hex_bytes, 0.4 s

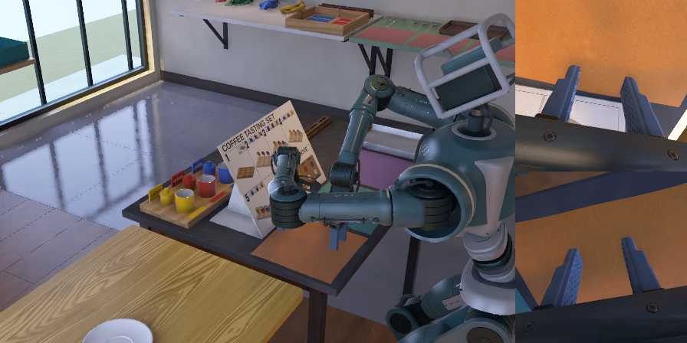R 222 957 1388, 0 100 1, -53 1 -85, 42. L 80 955 1483, 0 100 -1, -53 -1 -85, 43. Base. Camera 1007, 0 47 88, 100 0 0

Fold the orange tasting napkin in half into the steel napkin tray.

80480583A8008008009E98018008408008008009B1800800800
